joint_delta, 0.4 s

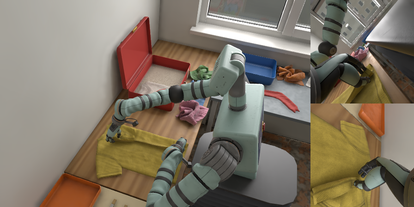R joints 76 14 -46 64 74 -92 18, 603 32 36, 0 -32 -95, 49 82 -28, 19, tips 13 23 104, 17 56 105, 3 55 105. L joints 46 47 -69 134 53 -38 10, 276 -33 34, 0 -42 -91, -1 91 -42, 19, tips 12 -23 104, 18 -55 105, 3 -55 105. Torso joints 153. Base. Camera 127 923 1171, 22 -71 -67, -94 -34 4

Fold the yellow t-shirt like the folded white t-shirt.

R487530541544533524484509t500495500i500505500m500506500 L610475504539583303664510t500506500i500495500m500494500 B500500500
